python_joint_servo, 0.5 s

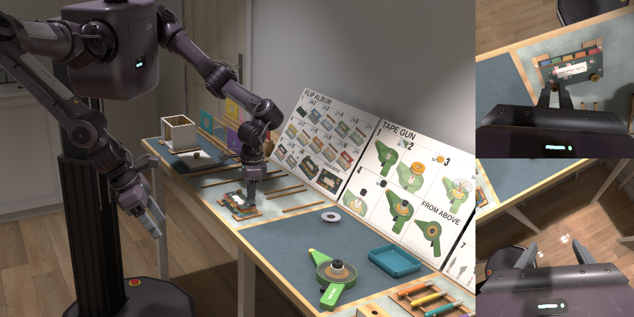R joints 27 110 -71 120 -15 1 -99, 372 -433 145, 47 17 -87, 35 -94 0, 71. L joints 52 -3 -60 50 -84 -48 154, 490 -43 49, 0 0 -100, -41 91 0, 15. Torso joints 819. Camera 899 -1436 771, -29 88 -38, 95 31 0
right.servo_j([0.471, 1.913, -1.238, 2.092, -0.264, 0.014, -1.723])
right.gripper.move(0.071)
left.servo_j([0.907, -0.059, -1.043, 0.873, -1.469, -0.845, 2.691])
left.gripper.move(0.015)
torso.move(0.819)

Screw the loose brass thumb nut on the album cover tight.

right.servo_j([0.470, 1.913, -1.237, 2.091, -0.265, 0.014, -1.723])
left.servo_j([1.000, -0.032, -1.242, 0.897, -1.431, -0.650, 1.631])
left.gripper.move(0.012)
